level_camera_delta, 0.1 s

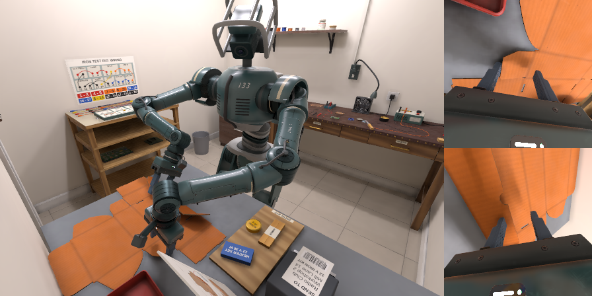R -238 494 649, -39 80 -45, -54 -59 -59, 49. L -177 522 446, -23 95 20, -71 -30 63, 64. Base. Camera 551, 0 44 90, 100 0 0

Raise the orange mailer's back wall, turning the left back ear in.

R501508501501500499501 L492484503507501505497 B500500500
